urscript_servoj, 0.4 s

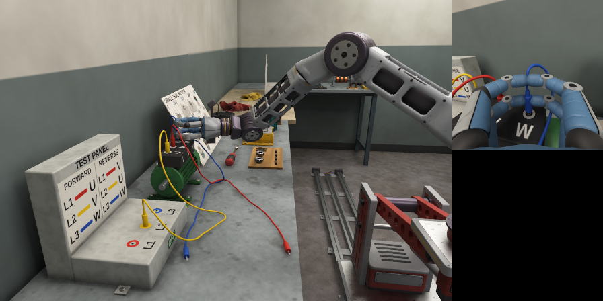R joints 117 52 82 -51 -59 126, 81 -829 198, 26 -96 3, -96 -26 -4, 0, tips 19 -6 130, 18 6 131, -18 11 129, -18 -11 130. Torso joints 318. Base. Camera 1052 -494 458, -93 -16 -32, -16 99 -1
servoj([2.0358, 0.9130, 1.4324, -0.8916, -1.0304, 2.1977])
rq_move(255)
set_thumb([0.019, -0.006, 0.130])
set_index([0.018, 0.006, 0.131])
set_middle([-0.018, 0.011, 0.129])
set_ring([-0.018, -0.011, 0.130])
set_torso([0.318])
set_base([0.000, 0.000, 0.0000])

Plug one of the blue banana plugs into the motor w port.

servoj([2.0358, 0.9379, 1.4307, -0.8819, -1.0441, 2.1775])
set_thumb([0.019, 0.012, 0.116])
set_index([0.018, -0.022, 0.107])
set_middle([-0.018, -0.015, 0.110])
set_ring([-0.018, 0.016, 0.109])
